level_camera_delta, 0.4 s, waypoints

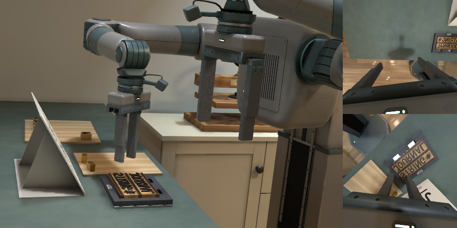R -84 388 1321, 0 100 0, -50 0 -86, 42. L 115 205 955, 0 100 0, -47 0 89, 128. Base. Camera 467, 2 20 98, 100 -9 0

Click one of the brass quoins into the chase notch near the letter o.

R425510560501406500500 L500500500500500500500 B500500500
